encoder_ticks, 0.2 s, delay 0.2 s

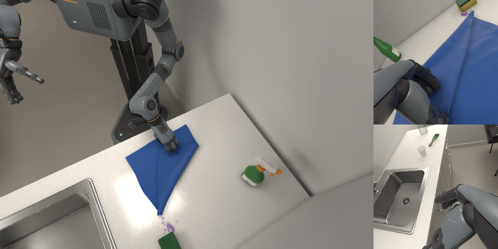R joints 45 62 -26 133 -123 90 -44, 476 -66 1264, 33 69 -65, 61 -68 -41, 96, tips 17 -13 122, 29 106 124, 6 107 125, -18 107 121. L joints -20 15 -11 114 -26 -81 75, 403 374 935, 1 2 -100, -46 -89 -3, 45, tips 17 -16 123, 26 -77 125, 6 -78 125, -15 -78 121. Torso joints 836. Camera 781 560 1890, -47 -11 -88, -28 96 3
2555,2755,1752,3559,645,3075,1547,96,17,-13,122,29,106,124,6,107,125,-18,107,121,1822,2216,1926,3346,1753,1128,2901,45,17,-16,123,26,-77,125,6,-78,125,-15,-78,121,836

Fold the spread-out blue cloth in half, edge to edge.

2555,2755,1752,3559,645,3075,1547,96,17,-13,122,29,106,124,6,107,125,-18,107,121,1828,2219,1934,3340,1761,1132,2897,32,17,-21,123,26,-69,125,6,-70,125,-15,-70,121,836
